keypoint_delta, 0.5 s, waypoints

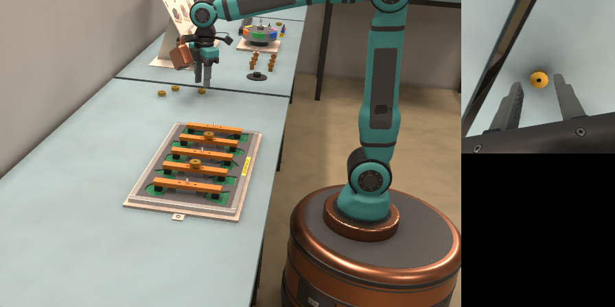R -57 605 1739, 0 100 0, 58 0 -81, 40. Camera 647, 3 44 90, 100 -6 0

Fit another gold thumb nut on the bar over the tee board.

R499525498500500500499499500
